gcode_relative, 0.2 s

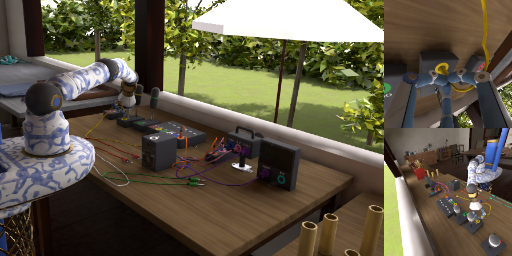R 660 448 825, 18 49 -85, 27 81 52, 2, tips 0 -9 130, 10 2 133, -8 2 133. Base. Camera -415 -1159 1376, 67 68 -31, 72 -69 5

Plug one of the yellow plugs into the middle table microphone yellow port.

G91 G1 X-0.8 Y-0.5 Z1.8 A0.0 B0.0 C0.0 S0.0
M100 (index) -1.0 -0.5 -0.5
M100 (middle) 1.6 -0.6 -1.0
